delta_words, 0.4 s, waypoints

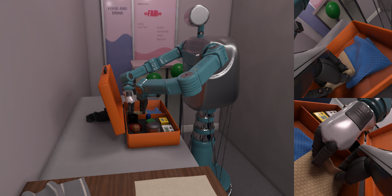R -95 496 1200, 0 100 0, 14 0 -99, 0, tips 16 35 125, 21 49 125, 4 50 125. L -22 496 1212, 0 100 0, 14 0 -99, 1, tips 15 -36 126, 22 -51 126, 4 -53 126. Base. Camera 1340, 0 31 95, 100 0 0

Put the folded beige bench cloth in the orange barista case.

R near 1 tipaway 0 close 1t501514495i499492497m500498498 L right 1 down 1 near 2 tipaway 0 close 1t502484495i498511496m500505497 B500500500
